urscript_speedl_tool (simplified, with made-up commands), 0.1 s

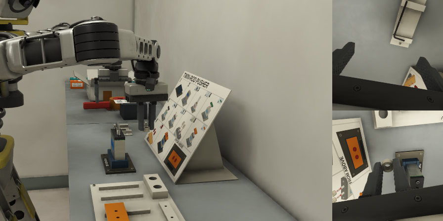R -47 284 1048, 1 100 -1, -92 1 -38, 19. L -197 294 1461, 0 100 0, 97 0 26, 110. Base. Camera 436, 1 22 98, 100 -3 0

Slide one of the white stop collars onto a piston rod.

right: speedl(in_tool([-0.221, 0.094, -0.057, -0.01, 0.04, 0.25]), a=5)
right: rq_move(220)
left: speedl(in_tool([0.000, 0.000, 0.000, 0.00, 0.00, 0.00]), a=5)
left: rq_move(1)
set_base([0.000, 0.000, 0.00])
